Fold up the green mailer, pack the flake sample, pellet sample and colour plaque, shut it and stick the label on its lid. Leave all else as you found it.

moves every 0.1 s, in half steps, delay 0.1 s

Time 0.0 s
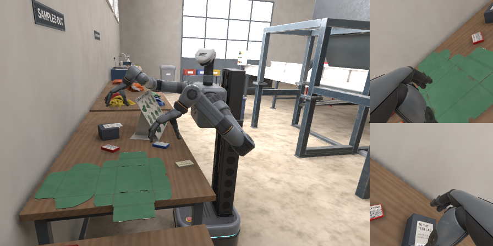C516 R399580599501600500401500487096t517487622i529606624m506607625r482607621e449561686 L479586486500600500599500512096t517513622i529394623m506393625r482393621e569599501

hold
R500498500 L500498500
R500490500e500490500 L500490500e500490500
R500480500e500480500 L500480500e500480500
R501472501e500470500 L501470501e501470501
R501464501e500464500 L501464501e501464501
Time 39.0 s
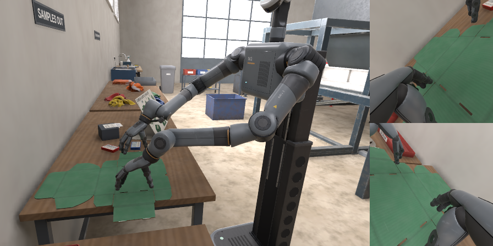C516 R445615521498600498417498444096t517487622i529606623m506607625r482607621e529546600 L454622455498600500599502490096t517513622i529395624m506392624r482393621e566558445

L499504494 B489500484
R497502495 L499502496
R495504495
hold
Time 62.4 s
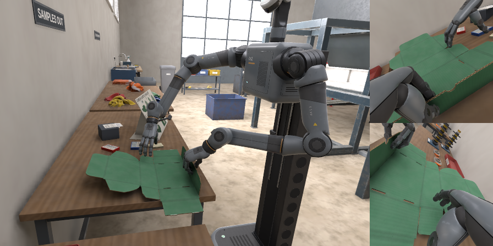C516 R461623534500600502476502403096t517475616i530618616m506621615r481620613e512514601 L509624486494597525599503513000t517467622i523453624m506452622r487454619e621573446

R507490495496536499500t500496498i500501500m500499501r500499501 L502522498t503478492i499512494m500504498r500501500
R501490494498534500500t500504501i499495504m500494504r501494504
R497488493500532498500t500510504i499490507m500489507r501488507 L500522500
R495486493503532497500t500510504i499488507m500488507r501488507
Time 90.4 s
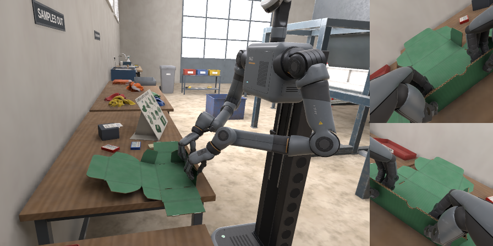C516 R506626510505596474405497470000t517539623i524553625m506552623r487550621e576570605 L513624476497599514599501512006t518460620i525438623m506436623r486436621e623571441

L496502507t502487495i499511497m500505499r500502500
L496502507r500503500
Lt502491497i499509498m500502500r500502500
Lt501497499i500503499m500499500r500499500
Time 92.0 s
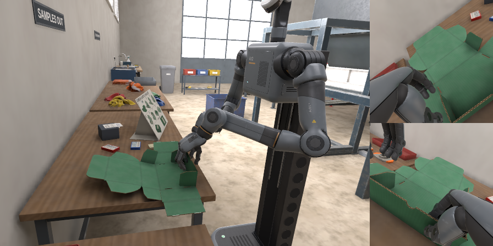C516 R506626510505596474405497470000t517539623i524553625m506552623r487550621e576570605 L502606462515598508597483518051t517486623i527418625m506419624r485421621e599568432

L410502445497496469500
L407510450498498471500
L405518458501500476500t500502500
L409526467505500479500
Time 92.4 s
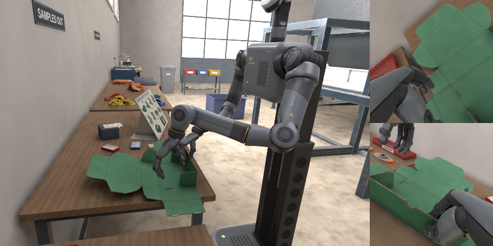C516 R506626510505596474405497470000t517539623i524553625m506552623r487550621e576570605 L486606451535593507591464522071t517496623i528410625m506409624r484410621e578563433

L415532475506502481500e398438526
L435526481505502489500
L466514488503500497500
hold
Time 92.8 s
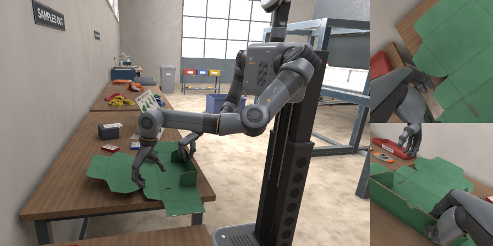C516 R506626510505596474405497470000t517539623i524553625m506552623r487550621e576570605 L468610445549586511584450519072t517498623i528410625m506409624r484409621e555550439

hold
hold
hold
hold
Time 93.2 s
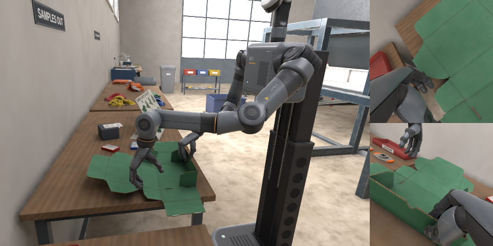C516 R506626510505596474405497470000t517539623i524553625m506552623r487550621e576570605 L468610445549587511585450519072t517498623i528410625m506409624r484409621e555550440

L498504498
L498504498
hold
hold
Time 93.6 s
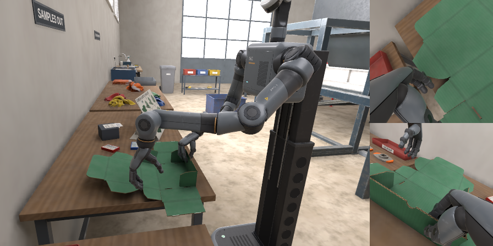C516 R506626510505596474405497470000t517539623i524553625m506552623r487550621e576570605 L468611444548587511585450519072t517498623i528410625m506409624r484409621e555550439

R502526502 L490536498500502500500
R502528502 L484568497500504500500
R502530502 L486572499
R500530502e496500499 L492562500
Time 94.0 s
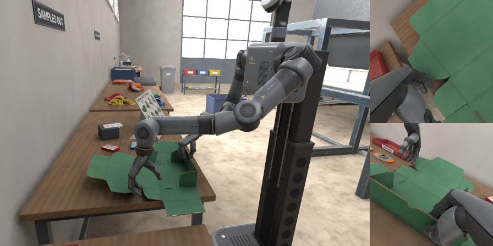C516 R506626510505596473405496470000t517539623i524552625m506552623r487549621e576570605 L466620444549587511585450518072t517498623i528410625m506409624r484409621e552549443

R500530502 L500546500
R500528502 L504528501
R500528502 L510516500
L516506502i500499500
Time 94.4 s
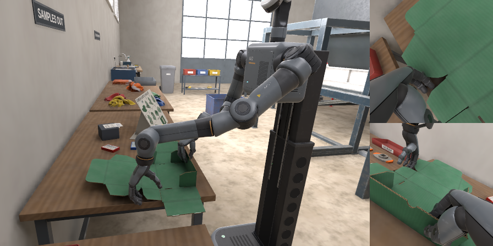C516 R506626510505596473405497470000t517538623i524552625m506551623r487549621e574570606 L467627444548587510585451518072t517498623i528410625m506409624r484409621e551549447

L518498502
L516486502
L518472500
L524462501
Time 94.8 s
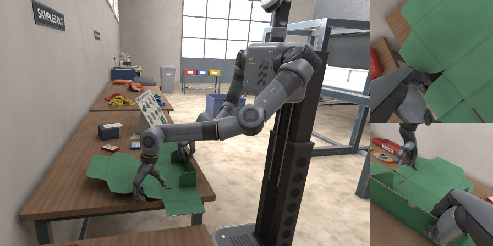C516 R506626510505596473405497470000t517538623i524552625m506551623r487549621e574570606 L472624445548587510585451518073t517498623i528408624m506409624r484409621e558554442

L529456508500500502500
L527458518499500506500i500502501
L519468533498500510500
L512482548497500512500i500503501
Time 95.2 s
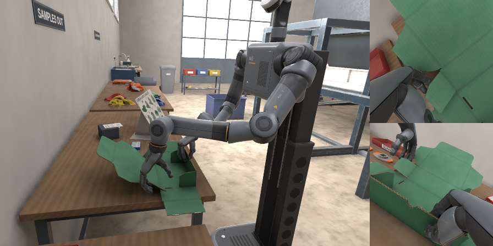C516 R506626510505596474405497470000t517538623i524552625m506551623r487549621e574570606 L477616448544589509587455518074t517498623i528407625m506409624r484409621e565558437

L506498557497502514500i500504500e526518502
L502514556498502516500
L503526552498500516500
L504536546497500516500
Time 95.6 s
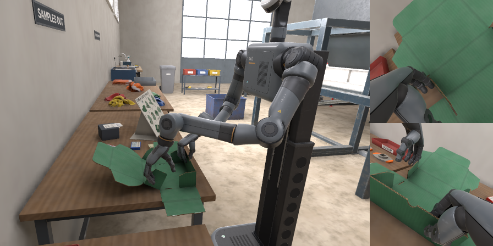C516 R506626510505596473405497470000t517539623i524552625m506551623r487549621e574570606 L479616460534594507592466519072t517498623i527410625m506409624r484409621e572562438

L505542540496500518500
L507546534498500518500
L505546524498502516500
L501540513497502512500i500499500
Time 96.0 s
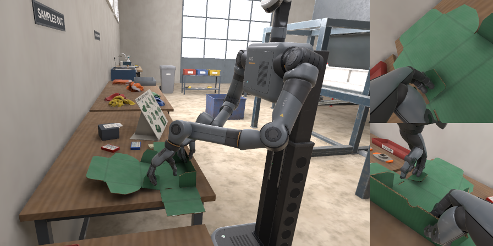C516 R506626510505596473405497470000t517539623i524552625m506551623r487549621e574570605 L480626469519598504596480520072t517498623i527411625m506409624r484409621e580568442

L500516502499500506500
L504492491i500498500
L510462474499500504500
L520440457499500506500i500499500
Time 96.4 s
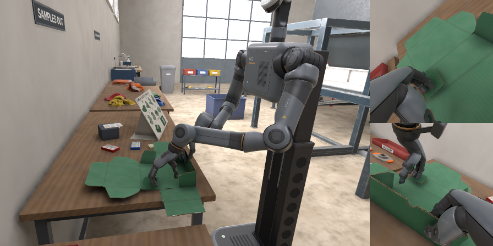C516 R506626510505596473405497470000t517538623i524552625m506551623r487549621e574570605 L481626468516599503597484520072t517498623i528410625m506409624r484409621e582568441

L529444445498500508500
L532456441498500508500t500496500i500502500m500503500r500502500
L517468461498504508500t500494500i500505500m500505500r500504500
L498476483498510508500t500494500m500505500r500504500
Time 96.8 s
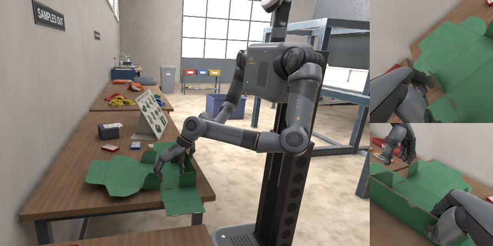C516 R506626510505596474405497470000t517538623i524552625m506551623r487549621e574570606 L488613457508600502598492519067t517495623i527411625m506411624r484411621e594567432

L480484498498520508500t500495500i500505500m500505500r500504500
L469488503500530508500i500501500m500501500r500504500
L464490504501536506500t500489500i500506500m500503500
L465492502501536504500t500498500i500501500m500501500
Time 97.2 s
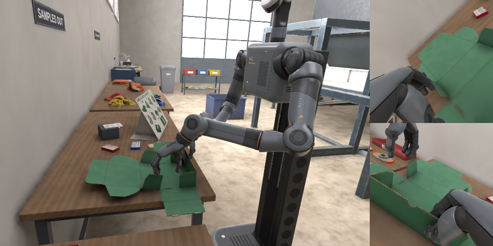C516 R506626510505596473405497470000t517538623i524552625m506551623r487549621e574570605 L483609457502600500600498498057t517489623i527416625m506415624r484416621e591564427

L470496504501536504500t500491500i500506500m500504500e474472472
L477498503500536502500t500499500i500502500r500503500
L484500500500536502500t500497500i500505500m500508500r501508500
L485502501502534500500t500497500i500505500m500505500r501506500
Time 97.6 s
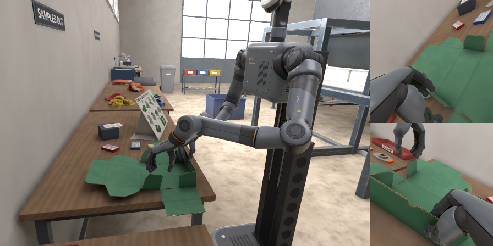C516 R506626510505596473405497470000t517538623i524552625m506551623r487549621e574570605 L478608458500600499596500473047t517483623i527420625m506419624r484418621e587559423

L487502501502534500500m500505500r500505500
L489502502500536500500t500497500i500505500m500504500r500504500
L491504502500534498500t500495500m500502500
L489504502500534498500t499500500m500502500
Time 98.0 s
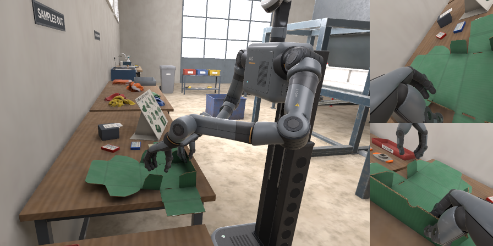C516 R506626510505596473405497470000t517538623i524552625m506551623r487549621e574570605 L476608458500600500586500449038t517480623i526426625m506425624r485425621e582554419

L492504500500536500500t500496499i500504499m500502499
L492504500500536500500t500501500i500500499m500501500
L492504500500536500500i500499500
L494504501500538500500
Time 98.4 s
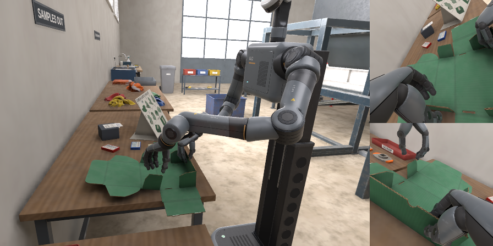C516 R506626510505596474405497470000t517538623i524552625m506551623r487549621e574570605 L475609458500600499569500428034t517478623i526429624m506427624r485426621e576549417

L494506501500538498500
L494506501500536498500
L496506501500536500500
L496506499500536500500
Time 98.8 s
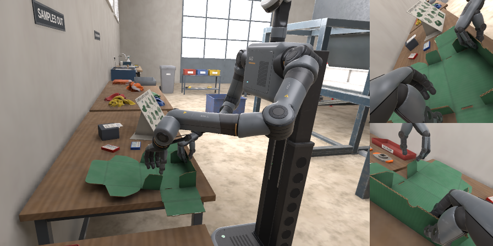C516 R506626510505596473405497470000t517538623i524552625m506551623r487549621e574570605 L475609459500600500543500409036t517479623i526427625m506427624r485426621e567546420

L496506499500522498500
hold
L496502499500500500500
L497502497
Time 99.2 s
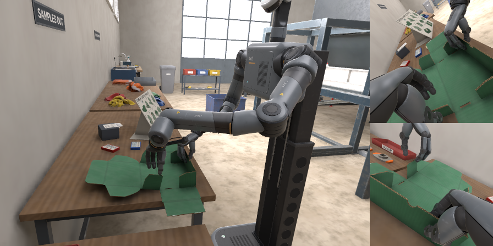C516 R506626510505596473405497470000t517539623i524552625m506551623r487549621e574570605 L474610459500600500533500406036t517479623i526427625m506427624r485426621e565545421

L497508497t500498500i500503500m500502500r500504500
L494536499t500495500i500505500m500505500r501506500
L492562498
L490560498t500496500i500505500m500505500r500504500
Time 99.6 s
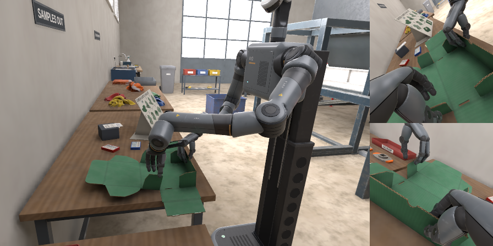C516 R506626510505596473405497470000t517538623i524552625m506551623r487549621e574570605 L474616458500600500534500406028t517475623i526431625m506431624r485431621e563547424

L492542498t500499500i500501500m500501500
L494522499t500495499i500503500m500501500
Lt500501500i500501500
Lt500496499i500503499m500502499
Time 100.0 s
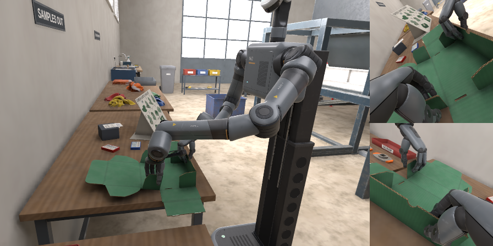C516 R506626510505596473405497470000t517539623i524552625m506551623r487549621e574570605 L473622458500600500534500406023t517472623i525433625m506432624r486433621e562548427

L498502500t500500501i500502500m500502500r500503500
Lt500497500i500504500m500504500r501506500
Lt500497501m500504501
Lt500496500i500504500m500504500r501506500
Lt500496500i500504500m500505500r501506499
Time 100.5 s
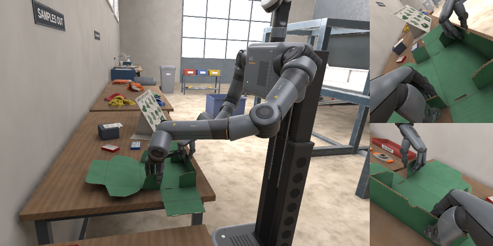C516 R506626510505596473405497470000t517538623i524552625m506551623r487549621e574570605 L473622458500600500534500406017t517470623i525437624m506436624r486438621e562548427

Lt500495500i500504500m500505500r501506499
Li500505500m500505500r501506500
Lt500495500i500505500m500505500r500502500
Lt500501500i500505500m500505500r500499500
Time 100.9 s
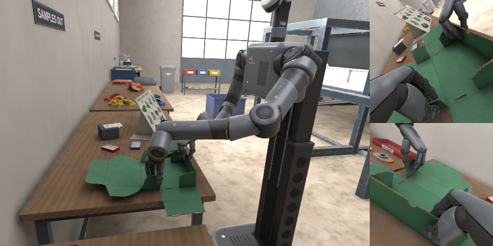C516 R506626510505596473405497470000t517539623i524552625m506551623r487549621e574570605 L473622458500600500534500406008t517466624i524442625m506442625r487444621e562548427

Li500505500m500505500
Lt500495498i500501499m500500499r500502499
Lt501489497i500502498m500500499r500502499
Lt501484495i500504497m500501498r500502499
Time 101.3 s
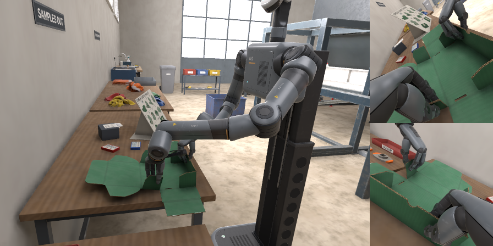C516 R506626510505596473405497470000t517538623i524552625m506551623r487549621e574570605 L473622458500600500534500406003t517467624i524448625m506446625r487444621e562548427

Lm500503498
Lm500504498r500504499
Lt502489497
L500502500499500504500
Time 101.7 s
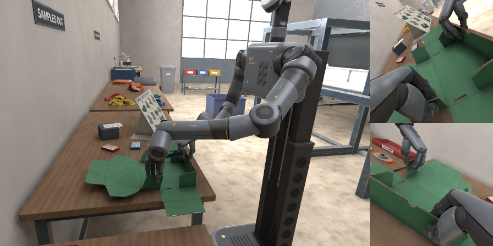C516 R506626510505596473405497470000t517538623i524552625m506551623r487549621e574570605 L473622458500600500533500406000t516462623i524448623m506445624r487443621e562548427

L515500505496500518500r500504498
L531502509493502529500r500505498
L539506511493504533500
L541512509495504534500r500503499
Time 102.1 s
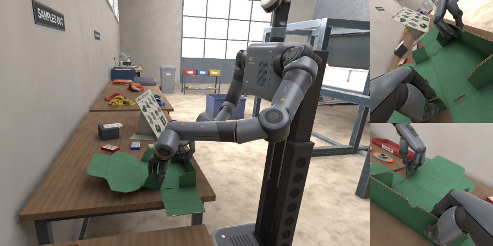C516 R506626510505596473405497470000t517539623i524552625m506551623r487549621e574570605 L477621460483599496532502405000t516463623i524448623m506445624r487444621e575552420

L539518507495504534500i500504499
L538524506495504534500
L534530505495504534500
L532536505493506533500t504489496i500505498
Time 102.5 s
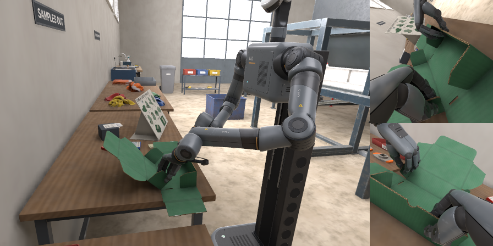C516 R506626510505596473405497470000t517538623i524552625m506551623r487549621e574570605 L483623461461592493528505404000t515462623i524448623m506446624r487444621e588554417

L530544505493506533500
L524544503495506532500
L514532501496502518500
L505520497499500504500
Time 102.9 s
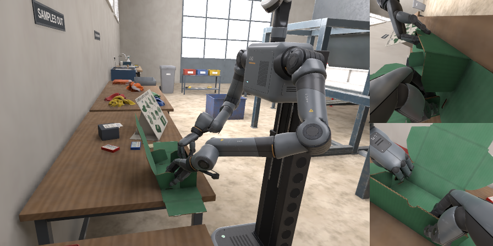C516 R506626510505596473405497470000t517538623i524552625m506551623r487549621e574570605 L489628463437578491522507403000t515462623i524447624m506446624r487445620e599558418

hold
hold
L498518498t505487496i499508497
Rt502518493i499488495m500496499r500497499 L498522498t506479492i499512495m500505498r500503499
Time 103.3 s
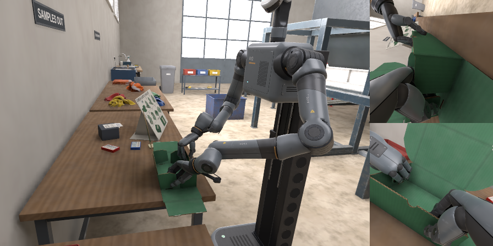C516 R506626510505596473405497470000t517538623i524552625m506551623r487549621e574570605 L489630463435576491522507403000t515462623i524447624m506446624r487445620e600558418

R500524502t501506498i500496499m500499500r500499500 L498522498t506478491i499513494m500506498
R500522502t500499500i500501500m500501500r500501500 L497520497t506478491
R498512500t500499500i500501500r500501500 L497518495i499514493r500504499
R496494499t499501500i500499500r500499499
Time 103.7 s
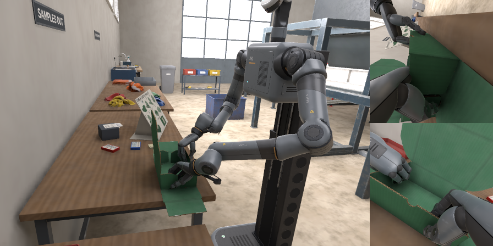C516 R506628510506596474405498470000t518537623i524554625m506553623r487551622e574570605 L490631463435576491522507403000t516461623i524447624m506446624r487445620e600558418

R498468500503498497500t499500500i500500499r500500499
R498444502505494495500t500497500i500504500m500503500r500504500
R498430508510486494500t500490500i501508498m500509500r499512500
R497424516514478493500t500496500i501507500m500505501r499509500
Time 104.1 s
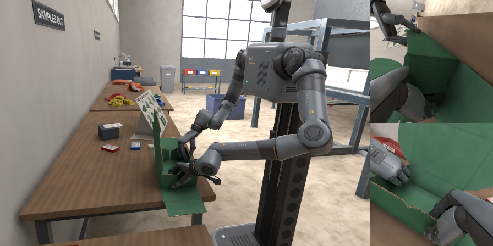C516 R506619510509597477406501467004t517535623i524556625m506555623r487553621e570568608 L490631463436576492521507403000t517461623i524448623m506446624r487446621e600558418

R493444521512474492500t500494500i501508500m500508501r499510500
R487468524512472494500t500492500i501510501m500510501r499509500
R479480528512468494500t500486500i501513500m500515500r499515500
R474484533509466496500t500483500i501516500m500516500r498517500
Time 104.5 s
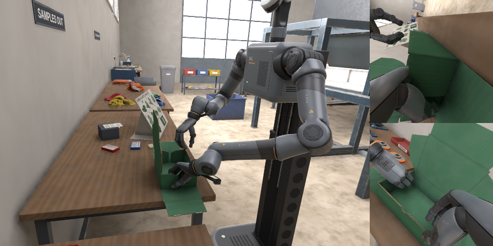C516 R505608516516598489414508449025t517525623i525567625m506566624r486566621e559561615 L490631463436576491521507403000t516461623i524448623m506446624r487445621e600558418

R469488540507464497500t500482500i502517500m500518500r499514500
R468490542505464497500t500482500i502518500m500517501r498517500
R467490546505464497500t500483500i502518500m500519500r499516500
R467494548504464499500t500484499i501514500m500519500r498519500
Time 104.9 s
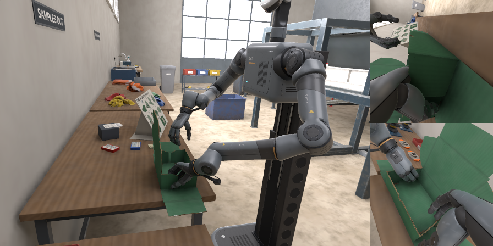C516 R500605524519598498429512431062t517507624i527586625m506585625r484584621e552552621 L490631463436576491521507403000t516461623i524448623m506446624r487445621e600558418

R468498552502466498500t500484496i502516497m500519498r498518498
R471500557500466498500t500494499i500501500m500502500r500503499
R472502563500464502500t500496500i500503500m500502500r500503500
R472502572497464503500t500494498i501505498m500505499r499506499
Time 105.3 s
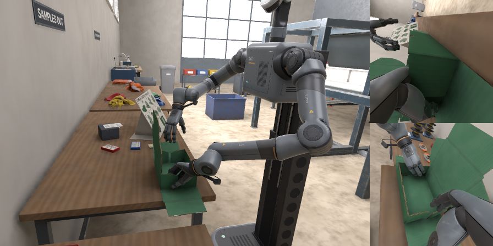C516 R492604538519598505453514413096t517488622i529602624m506604624r482602621e546538629 L490631463436576491521507403000t516461623i524448623m506446624r487445621e600558418

R474506580497466505500t500488494i501513494m500513495r499514495
R472508588496466507500t500486493i501511494m500512494r499515492
R473514592496466509500t500491496i501511494m500510494
R473516594493466511500i501506496m500506496
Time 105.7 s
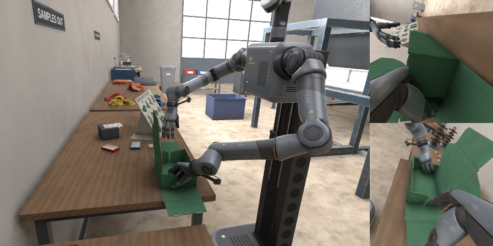C516 R487605555513599506474510404096t517478617i530613620m506614621r481615617e547531634 L490631463436576491521507403000t516461623i524448623m506446624r487445621e600558418

R473518592494466509500
R474520588494466509500
R478524573494470509500
R480532555495474505500
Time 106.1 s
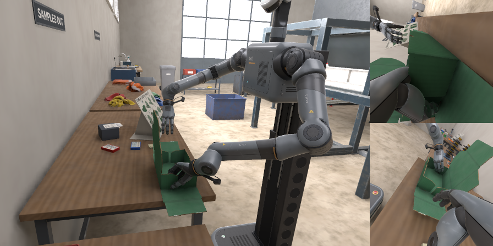C516 R481609577502600502502502400096t517474616i530618616m506620617r481620613e550529636 L490631463436576491521507403000t516461623i524448623m506446624r487445621e600558418

R482548533496480501500
R484566515496486501500 Lt506479492i499515493m500505498r500504498
R488586508496490499500
R491592504498492500500
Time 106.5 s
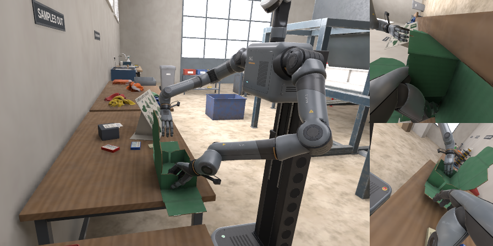C516 R478621584501600498515498401096t517473616i530618616m506620617r481620613e546538629 L490631463436576491521507403000t517461623i524448624m506446624r487445620e600558418

R494560501e482526471
R496520499
R498500500500500500500 L497512495
hold
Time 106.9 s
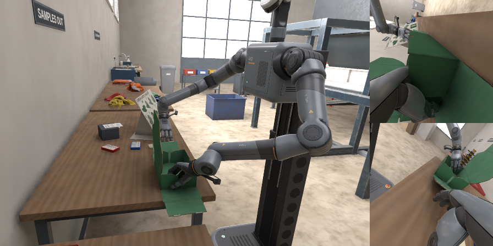C516 R477632585501600497518497402096t517473616i530618616m506620617r481620613e544542625 L490632463436576491521507403000t517461623i524448624m506446624r487446620e600558418

hold
R502504474495500505500t500501500r500499500 L497516495
R505504450488500510500i500498501m500499501r500497502 L497518495
R508486446485498505500t500500499m500498502r500498502 L499520496
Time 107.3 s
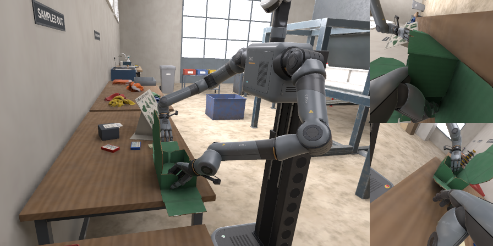C516 R478632583500600495518495402096t517474616i530618616m506620617r481620613e544542625 L489632463436576491521507403000t517461623i524448624m506446624r487446620e600558418

R506466456486498499500t500505501i500496503m500495503r500496503 L499522496
R503458458488500497500t500505502m500495504r501495503
R502460455490500498500t500504502i500496503m500495503r501494503 Lt503477489i499511495m500505497r500502500
R502464453492500498500t500504502i499495503m500496502r500495503
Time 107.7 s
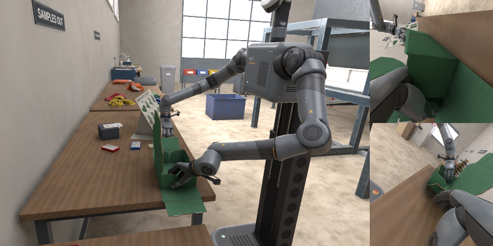C516 R480624571498599484519484403096t517479617i530615618m506615621r481615617e547542627 L489632463436576491522507403000t517461623i524448624m506447624r487446620e599558418

R503464449495500497500t500506503i499494503m500494503r500496503
R503466449495500497500t500507504i499494504r500496502e495490503
R501468449492500498500t500503502m500496502r501495502
R502472447492498498500t500502501i500496502m500496501r500495501
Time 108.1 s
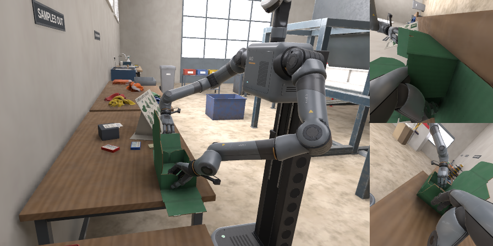C516 R481616560499598479519479404096t517485621i529608622m506608624r482609620e546541627 L489632463436576492522508403000t516460622i524447624m506446623r487445621e599558418

R501476443492498498500t500505501i499494502m500496500r501494501
R501492443490500498500i500496501m500495500r501494501
R501506443488500497500t500503501i500498501m500495500r501494500
R501514441488500497500t500502501i500496500
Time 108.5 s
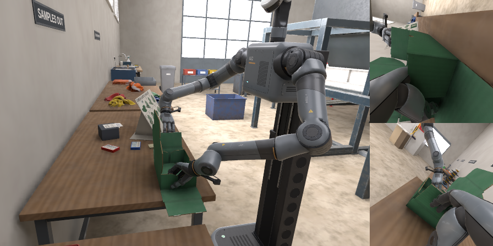C516 R482612549500596473519474406096t517490622i529603624m506603624r482603621e545543625 L489632463436576492522508403000t516461622i524447624m506446623r487445621e599558418

R501514441488500497500t500507501i499493500m500495500r500495500
R499508438492500498500t500509501m500495500r500495500
R499500438496500499500t499509500i499494500m500493500r501492500e483512476
R497500438498500500500t499511500i499494500m500495500r501490500e481508477
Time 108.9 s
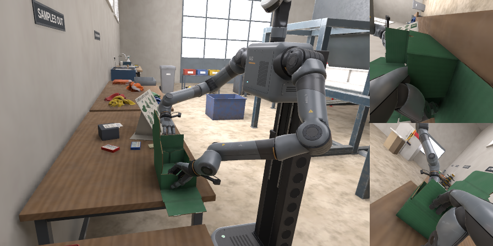C516 R483614536502594465519466408083t517496624i528596624m506596625r483596621e544548619 L489632463436576492522508403000t516461622i524447624m506446623r487445621e599558418

R497506438t500511500i500495500m500493500r501493500e482510471
R498516434504500501500t500505500i500496500r500495500e481512467
R498524436510500502500t500504500i500497500m500495500r500495500
R495534448520502502500t500503500m500495500
